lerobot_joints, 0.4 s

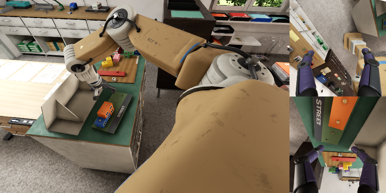R joints 97 17 -127 70 -68 -4 112, 517 -339 156, 22 -34 -92, 84 54 0, 74, tips 0 -46 146, 0 45 147. L joints 150 0 146 46 -44 115 -161, 383 426 630, 0 0 -100, 0 -100 0, 126, tips 0 75 146, 0 -74 147. Torso joints 658. Base. Head -56 49. Camera 61 -64 665, 37 -55 -75, -83 -56 0
{"right_j1.pos": 97.2, "right_j2.pos": 17.0, "right_j3.pos": -127.3, "right_j4.pos": 69.7, "right_j5.pos": -67.5, "right_j6.pos": -4.1, "right_j7.pos": 111.9, "right_grip.pos": 59, "right_thumb_x.pos": 0.0, "right_thumb_y.pos": -45.7, "right_thumb_z.pos": 145.9, "right_index_x.pos": 0.0, "right_index_y.pos": 45.0, "right_index_z.pos": 146.7, "left_j1.pos": 149.7, "left_j2.pos": 0.0, "left_j3.pos": 145.7, "left_j4.pos": 45.5, "left_j5.pos": -43.6, "left_j6.pos": 114.7, "left_j7.pos": -161.3, "left_grip.pos": 100, "left_thumb_x.pos": 0.0, "left_thumb_y.pos": 74.6, "left_thumb_z.pos": 146.0, "left_index_x.pos": 0.0, "left_index_y.pos": -74.1, "left_index_z.pos": 146.5, "t1.pos": 658.0, "forward.pos": 0.0, "left.pos": 0.0, "turn_left.pos": 0.0, "pan.pos": -55.8, "tilt.pos": 48.6}

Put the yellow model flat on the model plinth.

{"right_j1.pos": 99.2, "right_j2.pos": 27.5, "right_j3.pos": -122.3, "right_j4.pos": 79.2, "right_j5.pos": -64.9, "right_j6.pos": -13.3, "right_j7.pos": 93.0, "right_grip.pos": 59, "right_thumb_x.pos": 0.0, "right_thumb_y.pos": -46.2, "right_thumb_z.pos": 145.8, "right_index_x.pos": 0.0, "right_index_y.pos": 45.9, "right_index_z.pos": 146.6, "left_j1.pos": 149.6, "left_j2.pos": 0.1, "left_j3.pos": 145.5, "left_j4.pos": 45.2, "left_j5.pos": -43.3, "left_j6.pos": 115.0, "left_j7.pos": -161.1, "left_grip.pos": 100, "left_thumb_x.pos": 0.0, "left_thumb_y.pos": 74.6, "left_thumb_z.pos": 146.0, "left_index_x.pos": 0.0, "left_index_y.pos": -74.1, "left_index_z.pos": 146.5, "t1.pos": 656.8, "forward.pos": 0.0, "left.pos": 0.0, "turn_left.pos": 0.0, "pan.pos": -55.8, "tilt.pos": 48.6}
